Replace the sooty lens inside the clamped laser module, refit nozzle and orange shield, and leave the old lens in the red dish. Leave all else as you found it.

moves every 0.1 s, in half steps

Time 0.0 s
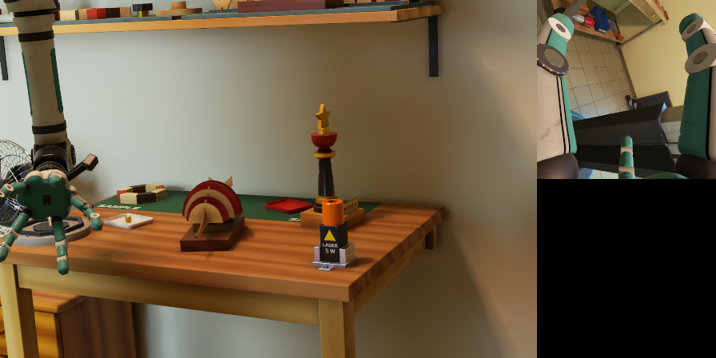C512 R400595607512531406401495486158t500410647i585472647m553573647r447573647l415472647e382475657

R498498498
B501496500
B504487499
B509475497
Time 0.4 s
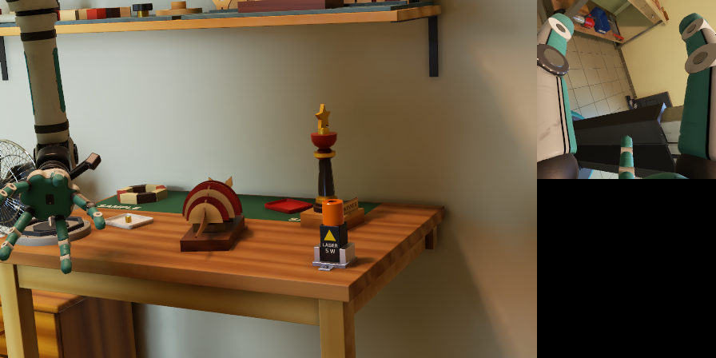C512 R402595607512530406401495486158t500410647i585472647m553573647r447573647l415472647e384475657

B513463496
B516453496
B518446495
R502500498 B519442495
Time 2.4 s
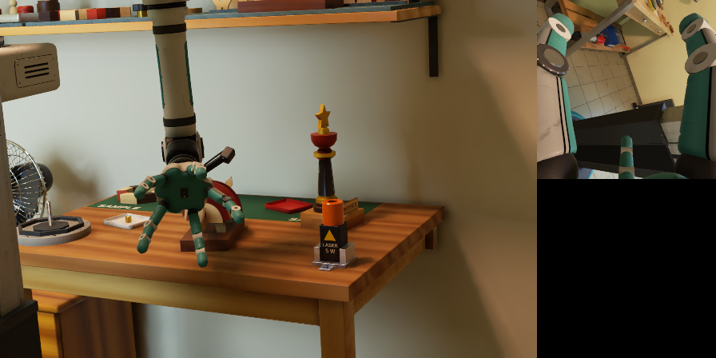C512 R460595608508531405401496490158t500410647i585472647m553573647r447573647l415472647e444475658

R486494502512516484500t500506500i494502500m496495500r504495500l506502500
R475494506520530471500t500509500i491503500m495492500r505492500l509503500
R463492512526546458500t500510500i490503500m494492500r506492500l510503500
R457492523530560445500t500509500i490503500m494491500r506491500l510503500
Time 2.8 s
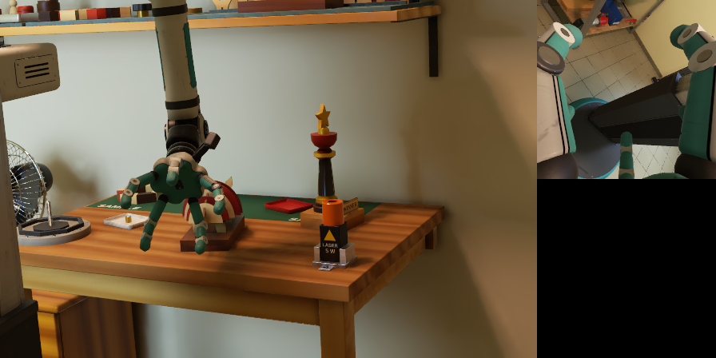C512 R453594611493546411404521518141t500421647i574476647m546563647r454563647l426476647e443467656

R456492531531570438500t500507500i490503500m494491500r506491500l510503500
R461490538529576439500t500505500i490504500m494491500r506491500l510503500
R468490543527578439500t500505500i490504500m494491500r506491500l510504500
R477490548525580441500t500506500i490503500m493491500r507491500l510504500
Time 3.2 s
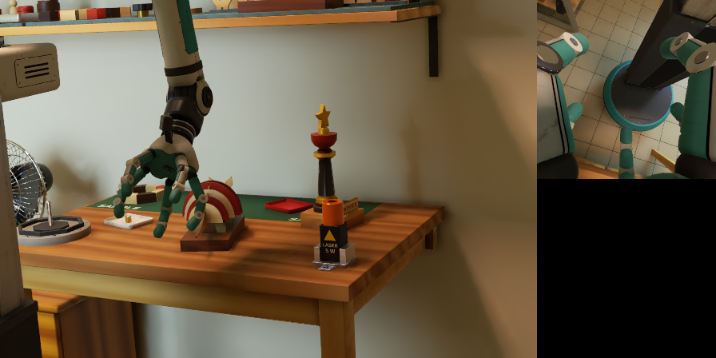C512 R445593620476570433448549570119t500429647i562480647m539553647r461553647l438480647e441452649

R486488551522584444500t500508500i490503500m493491500r507491500l510504500
R496488551520586446500t500508500i489503500m493491500r507491500l511503500
R504488550518588449500t500509500i489504500m493491500r507491500l511503500
R514486548517590453500t500509500i489504500m493491500r507491500l511503500
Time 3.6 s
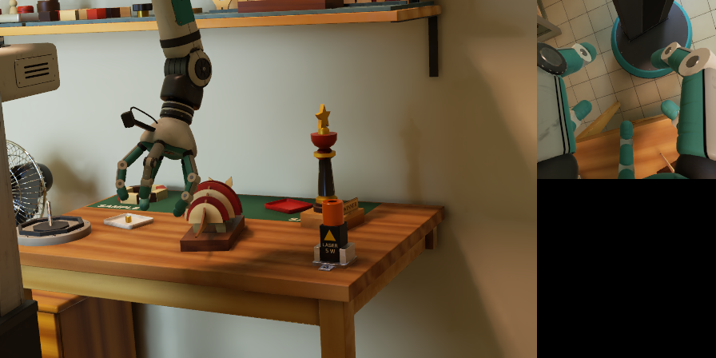C512 R445591633474589462522544587094t500439647i550484647m531542647r469542647l450484647e436439641

R524484547517590455500t500509500i495502500m497496500r503496500l505502500
R533484543518592459500t500509500i495501500m497496500r503496500l505502500
R541482540518594461500t500509500i496501500m498497500l504501500
R550482535518594463500t500505500
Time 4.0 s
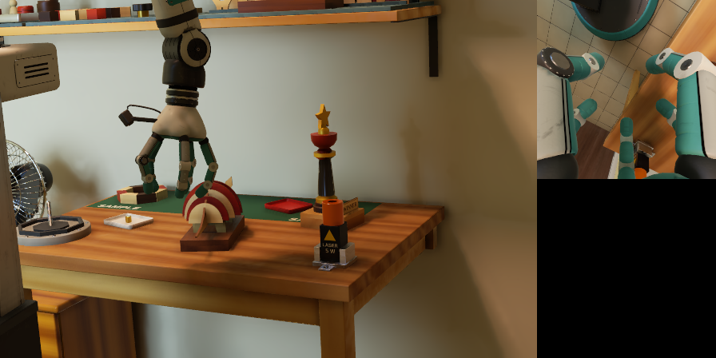C512 R453588643487599489584517552079t500450647i544486647m527537647r473538647l456486647e432431634

R557482528519592465500t500506500
R562480519519584467500t500504499i495502499m497496499r503495499l505502499
R565480512519576469500t500508498i490503497m494491497r507490497l510504497
R562482509520568473500t500501500i501500500m501500500r500500499l499500500
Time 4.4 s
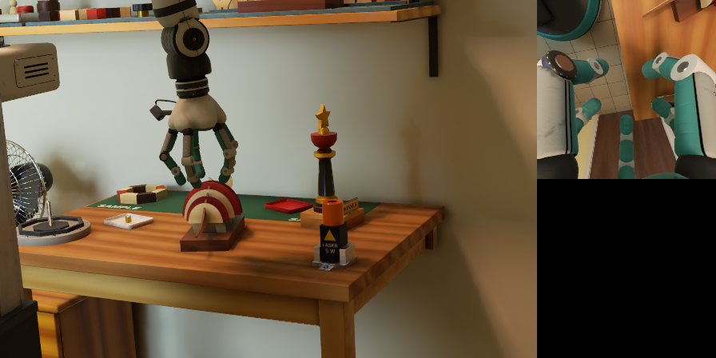C512 R468584648510599504599491493065t500457646i537488645m523532645r477532645l463488645e430427630

R557484505521558479500r498503500
R551486504521550480500m503505501
R549486502520550483500
R543486501518544485500r499501501
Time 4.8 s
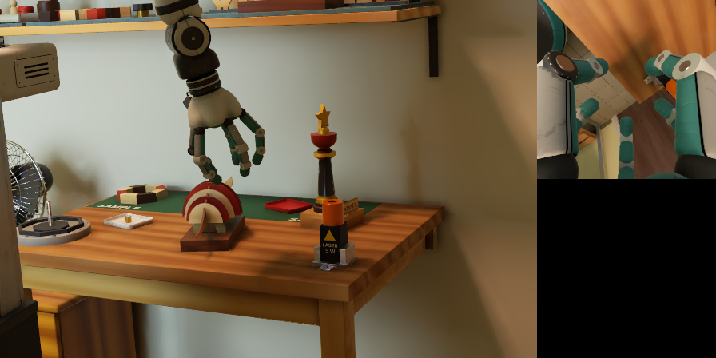C512 R480581649527596512586482453073t500455647i543486647m526536647r474536646l457486647e430426627

R536488500518536487500
R532490499519532489500
R532490499517530489500
R532488499517530489500
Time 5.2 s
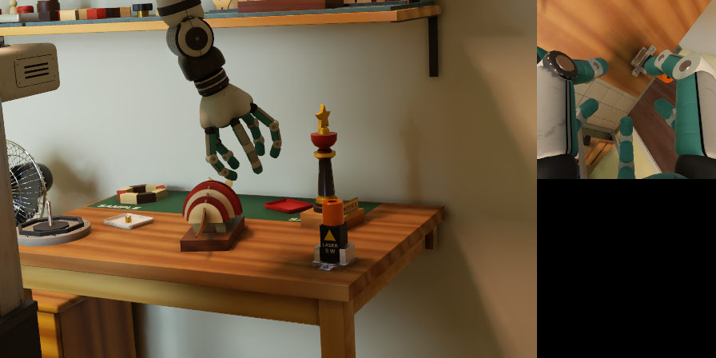C512 R488579650538591516571483431074t500455647i543486647m526536647r473536647l457486647e431426626

R538486498522538488500
R554482496534552485500
R568476493544562483500
R571474491548562482500
